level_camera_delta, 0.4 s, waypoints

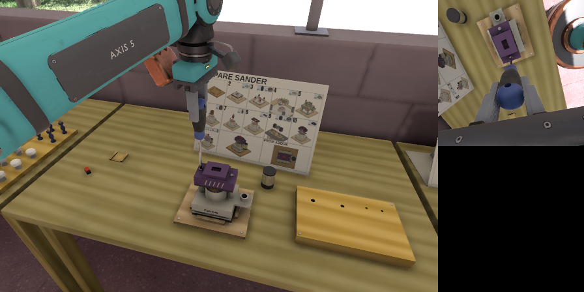R -44 281 499, 0 100 0, -38 0 -92, 31. Camera 1434, 1 60 80, 100 -1 0

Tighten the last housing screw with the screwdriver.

R502501500500620500491
